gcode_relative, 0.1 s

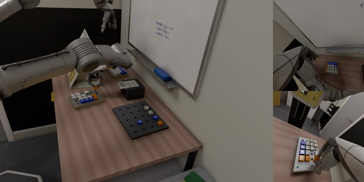R 640 35 835, -3 1 -100, -82 58 3, 5, tips 17 36 122, 18 67 124, 7 48 72, -10 45 64. L 800 161 1113, 0 0 -100, -87 -50 0, 104, tips 9 10 133, 25 -112 135, 6 -113 135, -11 -113 131. Base. Camera 214 -817 1379, 56 65 -51, 79 -61 8

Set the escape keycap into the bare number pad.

T1 G91 G1 X-3.4 Y8.8 Z-3.0 A-0.1 B0.1 C6.5 S0.0
T2 G91 G1 X-0.1 Y0.6 Z0.0
